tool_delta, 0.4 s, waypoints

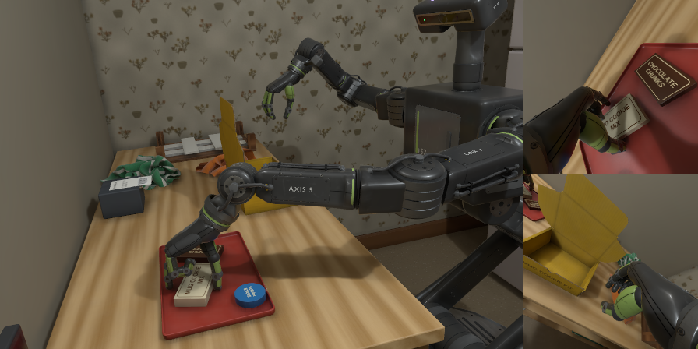R 35 255 1275, -9 100 -3, -96 -9 -25, 26, tips 15 26 124, 21 68 126, 4 67 125, -12 68 122, -27 70 109. L -167 438 655, -3 99 -15, 99 1 -11, 53, tips 14 0 125, 15 -93 126, 6 -43 74, -10 -40 66, -21 -39 59. Base. Camera 456, -3 33 94, 100 8 0

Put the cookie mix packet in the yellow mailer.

R500500500500500500499i500500499m500500500r500499500l500500500 L501501506500500500499t501500500i500500500m500500501r500500500l501500500
